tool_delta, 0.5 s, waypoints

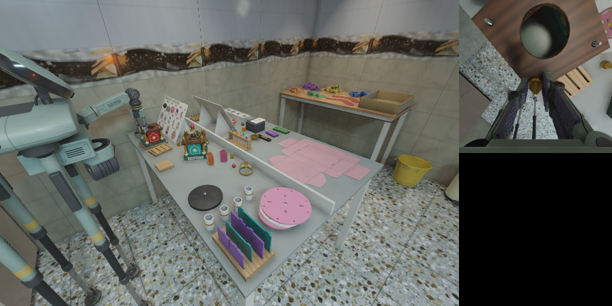R -627 516 1238, 0 100 0, 100 0 4, 23. Base. Camera 663, -2 51 86, 100 4 0

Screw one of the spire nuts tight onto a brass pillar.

R500500500500500627490 B500500500
